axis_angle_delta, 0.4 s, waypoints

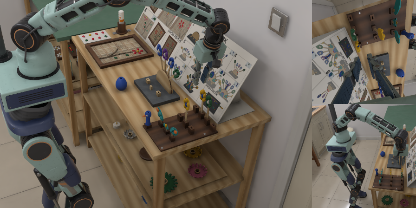R 577 -224 190, 0 27 -96, -100 1 0, 23. Base. Camera -171 -1305 1066, 37 70 -61, 89 -45 2

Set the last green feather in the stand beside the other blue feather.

position: 1.2 -5.0 -1.9; rotation: -1.00 0.01 0.00 14.6
base: 0.0 0.0 0.0
